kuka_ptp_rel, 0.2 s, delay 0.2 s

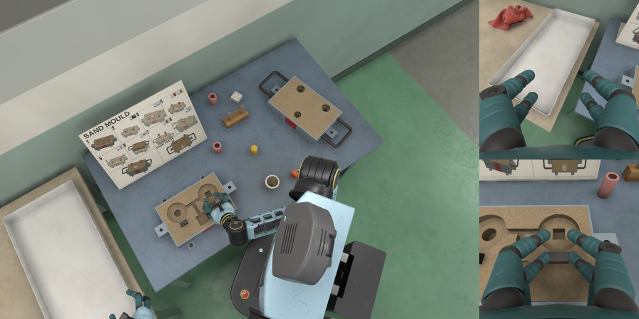R joints -18 5 -41 112 -58 -82 167, 379 -142 928, 63 -45 -63, -58 -81 0, 22, tips 19 -19 131, 19 19 131, -19 20 131, -19 -20 131. L joints -15 19 16 135 31 -70 83, 476 301 1083, 78 -13 -61, -17 -99 0, 65, tips 19 41 131, 19 -41 131, -19 -41 131, -19 40 131. Torso joints 847. Base. Camera 161 143 2324, 13 -32 -94, -93 -37 0

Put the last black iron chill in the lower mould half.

R: GRIP(59.3)
R: SET_thumb({thumb_x 0.0, thumb_y -21.9, thumb_z 0.0})
R: SET_index({index_x 0.0, index_y 21.8, index_z -0.1})
R: SET_middle({middle_x 0.0, middle_y 24.0, middle_z 9.0})
R: SET_ring({ring_x 0.0, ring_y -23.0, ring_z 8.0})
L: GRIP(65.6)
